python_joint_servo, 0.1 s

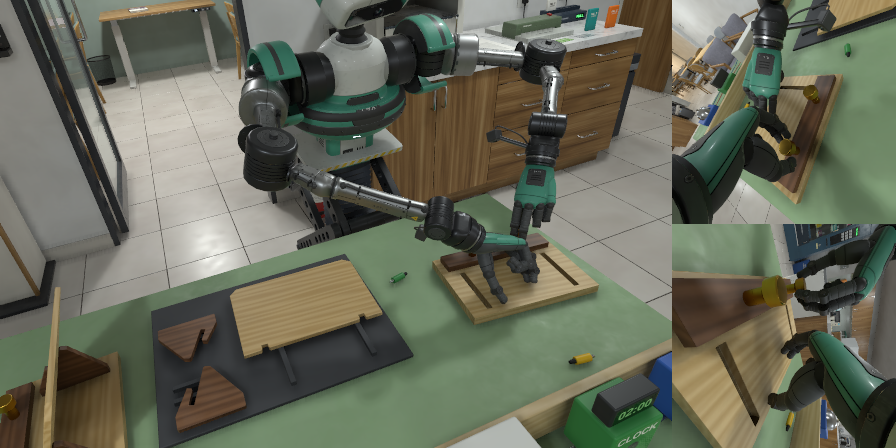R joints 92 24 -103 78 105 -21 -70, 619 57 35, 56 15 -81, -17 98 6, 67, tips 13 7 124, 23 89 125, 7 89 125, -10 41 65, -21 39 59. L joints 87 64 -87 111 83 -47 -3, 513 161 74, 0 1 -100, -65 76 0, 29, tips 15 -25 124, 23 -69 125, 7 -69 125, -10 -40 64, -22 -39 58. Torso joints 193. Base. Camera 1116 -506 665, -77 31 -55, 42 90 -8
right.servo_j([1.614, 0.416, -1.805, 1.356, 1.829, -0.366, -1.220])
right.gripper.move(0.067)
right.move_thumb(0.013, 0.007, 0.124)
right.move_index(0.023, 0.089, 0.125)
right.move_middle(0.007, 0.089, 0.125)
right.move_ring(-0.010, 0.041, 0.065)
right.move_little(-0.021, 0.039, 0.059)
left.servo_j([1.518, 1.108, -1.513, 1.929, 1.445, -0.820, -0.057])
left.gripper.move(0.029)
left.move_thumb(0.015, -0.025, 0.124)
left.move_index(0.023, -0.069, 0.125)
left.move_middle(0.007, -0.069, 0.125)
left.move_ring(-0.010, -0.040, 0.064)
left.move_little(-0.022, -0.039, 0.058)
torso.move(0.193)
base.move(0.000, 0.000, 0.000)

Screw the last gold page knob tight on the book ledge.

right.servo_j([1.607, 0.410, -1.808, 1.344, 1.830, -0.371, -1.226])
right.gripper.move(0.068)
right.move_thumb(0.015, 0.006, 0.125)
right.move_index(0.024, 0.089, 0.125)
right.move_middle(0.007, 0.088, 0.126)
left.servo_j([1.425, 1.104, -1.427, 2.050, 1.030, -0.940, 0.577])
left.move_thumb(0.015, -0.026, 0.124)
left.move_index(0.023, -0.068, 0.125)
left.move_ring(-0.010, -0.040, 0.065)
left.move_little(-0.022, -0.039, 0.060)
